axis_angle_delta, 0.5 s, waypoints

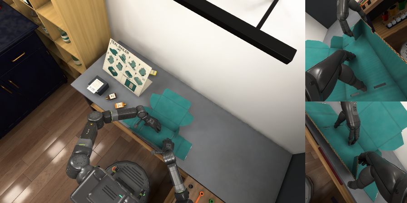R 430 -73 50, -7 -4 -100, 89 46 -8, 73, tips 15 3 124, 21 91 125, 4 91 125, -12 91 122, -28 93 108. L 500 97 16, 2 -2 -100, -17 99 -3, 96, tips 15 12 123, 21 -106 124, 4 -106 125, -13 -107 122, -28 -103 103. Base. Camera 147 -43 1374, 36 18 -91, 61 -79 8

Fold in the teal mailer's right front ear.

right position: -0.8 0.7 -0.4; rotation: -0.14 0.70 -0.70 1.4; gripper: 7.3; thumb: 0.0 0.0 0.0; index: 0.0 0.0 0.0; middle: 0.0 0.0 0.0; ring: 0.0 0.0 0.0; little: 0.0 0.0 0.0
left position: -0.3 0.1 -0.8; rotation: 0.84 0.48 -0.25 1.7; thumb: 0.0 0.0 0.1; index: 0.0 0.0 0.0; middle: 0.1 0.1 0.1; ring: 0.0 0.0 0.0; little: 0.0 -0.1 -0.1
base: 0.0 0.0 0.0
